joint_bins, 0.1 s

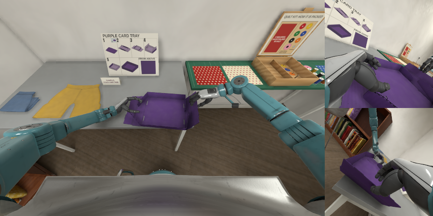R joints 47 41 -47 73 112 -68 -80, 494 -189 104, 3 34 -94, 7 94 34, 26, tips 15 26 124, 21 67 125, 4 67 125. L joints 49 37 -87 53 18 46 113, 519 146 54, -8 -96 -28, -98 12 -13, 59, tips 15 -10 124, 21 -84 126, 5 -84 125. Torso joints 355. Base. Head 0 55. Camera 124 0 600, 57 0 -82, 0 -100 0

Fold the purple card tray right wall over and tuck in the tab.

128 128 128 128 128 128 128 69 128 128 128 128 128 128 128 128 128 128 128 128 129 128 127 128 162 128 128 128 128 128 128 128 128 128 128 128 128 128 128 128
